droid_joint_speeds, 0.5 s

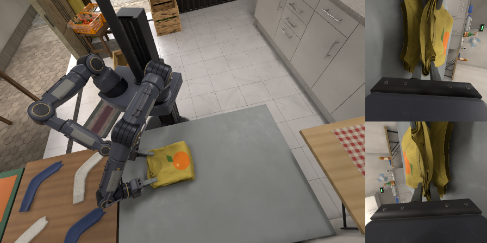R joints 3 85 30 90 28 22 -44, 376 200 58, -23 85 -48, 24 -42 -87, 18. L joints 0 87 2 46 -54 108 -119, 497 268 59, -60 64 -48, -24 43 87, 18. Torso joints 572. Base. Camera 597 575 911, -46 -27 -85, -30 94 -14

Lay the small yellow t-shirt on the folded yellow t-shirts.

[0.04, -0.03, -0.06, -0.02, 0.03, 0.09, -0.05, 0.83, -0.05, 0.11, 0.01, -0.19, 0.01, 0.08, -0.05, 0.82, 0.007, 0.000, 0.001, 0.001]
